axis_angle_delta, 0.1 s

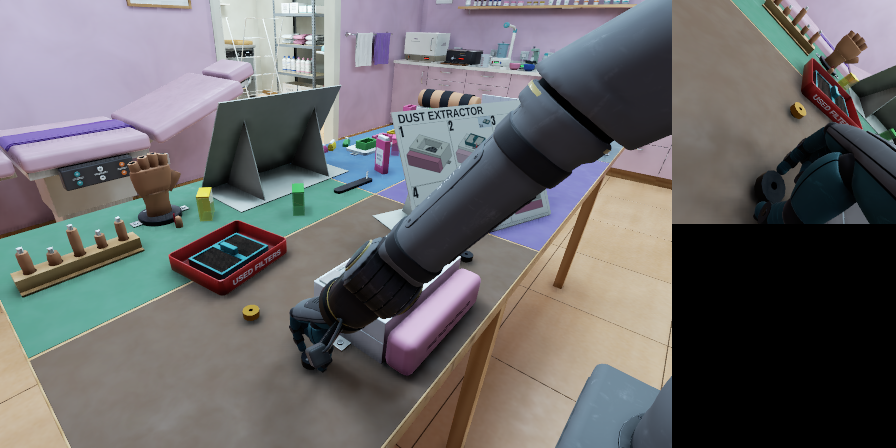R 463 138 20, 0 0 -100, 100 -9 0, 20, tips 13 17 104, 13 62 105, 5 37 62. Base. Camera 182 385 428, 61 -63 -47, -71 -70 2

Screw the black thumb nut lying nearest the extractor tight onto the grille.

position: -0.1 0.0 -0.4; rotation: 0.24 -0.87 -0.43 0.1; thumb: 0.0 0.0 0.0; index: 0.0 0.0 0.0; middle: 0.0 0.0 0.0
